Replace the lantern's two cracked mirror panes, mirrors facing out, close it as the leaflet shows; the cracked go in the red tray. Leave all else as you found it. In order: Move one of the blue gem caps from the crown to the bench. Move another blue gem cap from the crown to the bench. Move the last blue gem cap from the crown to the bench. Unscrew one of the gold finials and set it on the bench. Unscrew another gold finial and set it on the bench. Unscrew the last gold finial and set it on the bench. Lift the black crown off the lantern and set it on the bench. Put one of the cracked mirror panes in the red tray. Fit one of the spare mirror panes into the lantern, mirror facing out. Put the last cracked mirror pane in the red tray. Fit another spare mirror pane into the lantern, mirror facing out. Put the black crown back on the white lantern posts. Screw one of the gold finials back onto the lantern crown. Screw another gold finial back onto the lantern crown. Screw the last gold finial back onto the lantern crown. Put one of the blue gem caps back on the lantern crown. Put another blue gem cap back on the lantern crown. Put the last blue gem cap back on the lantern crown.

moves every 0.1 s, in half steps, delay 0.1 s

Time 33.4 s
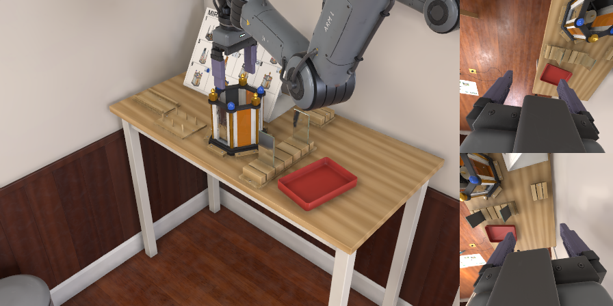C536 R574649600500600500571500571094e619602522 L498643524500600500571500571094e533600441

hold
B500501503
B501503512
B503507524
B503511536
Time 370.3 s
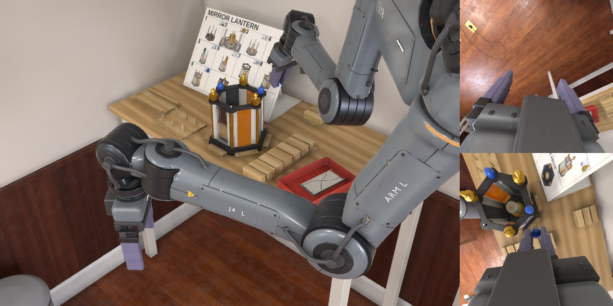C536 R527677582478593530580500560019e556634478 L452671416500600500506500600094e533629377

R405472464500494500500
R407480464499494502500
R414514467497494501500
R431548473500494500500
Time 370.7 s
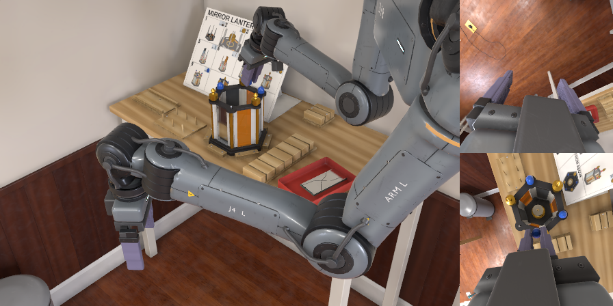C536 R506671574476593529577500564019e566635484 L452671416500600500506500600094e533629377

R459558483500494500500
R484552492
R496530499
R500510500
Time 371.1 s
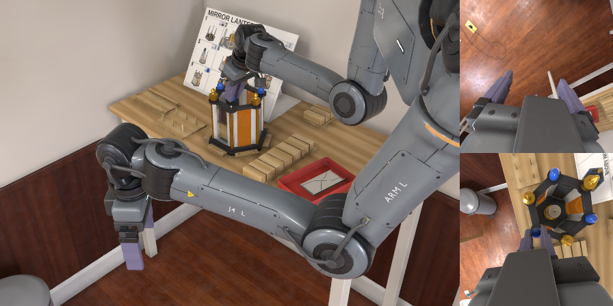C536 R496682570476593528575500566019e562635483 L452671416500600500506500600094e533629377

hold
hold
R499514502
R499528502
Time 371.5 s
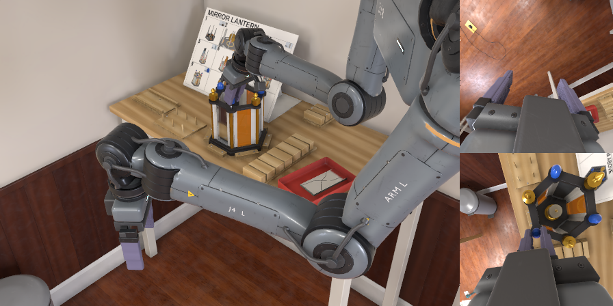C536 R496684570476593528575500566019e562635482 L452671416500600500506500600094e533629377

R498530499
R498526499
R502516501
R500514500500500500500
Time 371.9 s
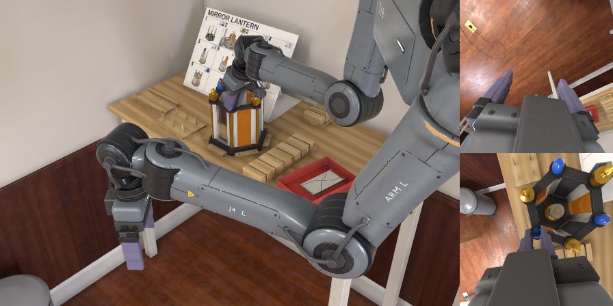C536 R496688570475593528575500566019e560635481 L452671416500600500506500600094e533629377

hold
hold
R500506500
R500498500
R500496500
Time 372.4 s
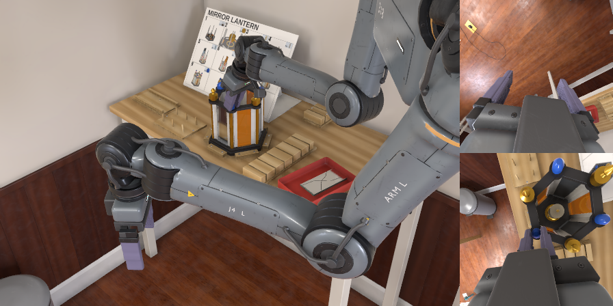C536 R496688570475593528575500566019e560635480 L452672416500600500506500600094e533629377

hold
hold
R500496500500500500515
hold
hold
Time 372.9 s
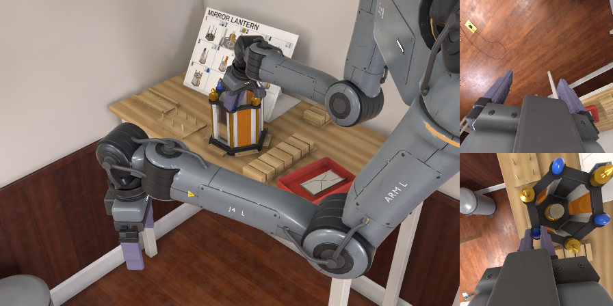C536 R496688570475593528575500566019e560635481 L452671416500600500506500600094e533629377

hold
hold
hold
R500488500500496500540
R500468500500490500540
